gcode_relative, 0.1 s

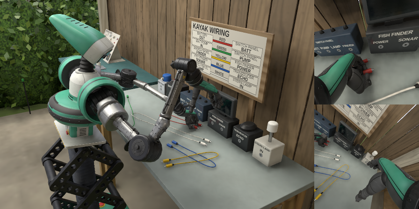R 390 -452 320, 0 0 -100, 100 0 0, 96, tips 15 -12 123, 21 106 124, 4 106 125, -13 107 122, -28 104 102. L 598 -130 2, 15 -34 -93, -91 -42 0, 1, tips 17 -34 106, 18 -57 108, 6 -44 68, -10 -40 60, -21 -40 55. Base. Camera -259 -1261 805, 43 80 -42, 88 -48 -1

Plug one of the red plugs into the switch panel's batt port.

T2 G91 G1 X0.0 Y2.8 Z10.1 A0.0 B0.0 C0.5 S0.0
T2 M100 (middle) 0.0 0.0 -1.5
T2 M100 (ring) 0.0 -0.5 -1.3
T2 M100 (little) -0.1 -0.7 -1.1
